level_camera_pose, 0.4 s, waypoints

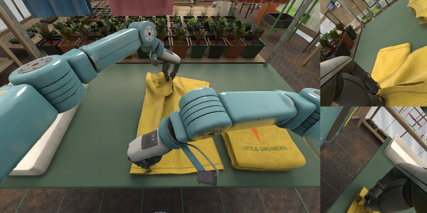R -33 375 117, 0 100 0, -100 0 -1, 0, tips 15 42 125, 21 50 126, 2 47 125. L 44 371 476, 1 100 0, -88 1 -47, 0, tips 16 -35 125, 22 -49 125, 6 -47 125. Base. Head 0 50. Camera 435, 0 77 64, 100 0 0
R492594279500600500400500499000t500500500i500500500m500500500 L511593369501600500412501453000t500500500i500500500m500500500 B500500500 E500500

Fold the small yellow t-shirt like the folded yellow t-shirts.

Rt505535483i497477488m503490494 L512595369t503464483i497521489m499511493
